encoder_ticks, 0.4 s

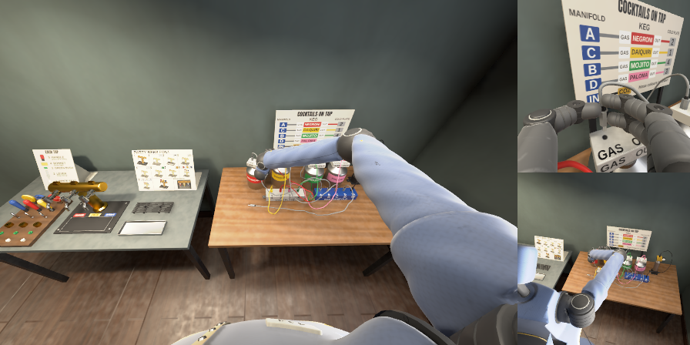R joints 78 18 -117 74 -47 -89 -96, 1042 -212 274, 84 -53 -9, -54 -84 -9, 3, tips 0 -15 158, 15 5 161, -15 16 161. Torso joints 931. Base. Camera 142 -11 970, 71 -5 -70, -8 -100 0
2932,2258,722,2895,1519,1039,956,3,0,-15,158,15,5,161,-15,16,161,931,0,0,2048

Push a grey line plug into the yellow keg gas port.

2934,2272,731,2909,1531,1083,933,0,0,1,149,15,-10,152,-15,0,153,931,0,0,2048
